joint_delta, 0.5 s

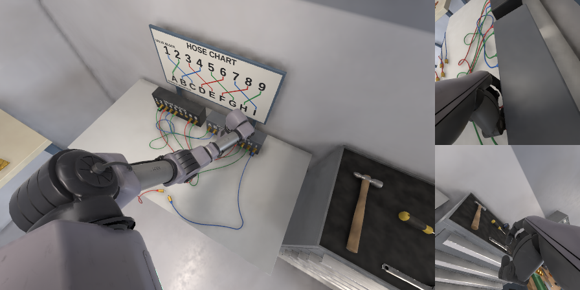R joints -25 15 140 0 -50 0, 407 -310 296, 48 -15 -86, 87 20 45, 12, tips 16 27 109, 23 66 110, 5 44 74, -11 40 66, -27 37 59. L joints 25 13 55 4 -91 135, 492 426 42, 31 -27 -91, 73 -55 41, 0, tips 8 -38 107, 21 -54 110, 5 -45 63, -12 -44 56, -28 -41 51. Torso joints 602. Base. Head 59 62. Camera 193 56 896, 24 40 -88, 86 -51 0

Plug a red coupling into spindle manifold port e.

R498502500499501502501t500500500i501500500r500500500l500500499 L498499499501499499501t505491496i499510493m500500500r500500500l500500500 B500500500 E499500
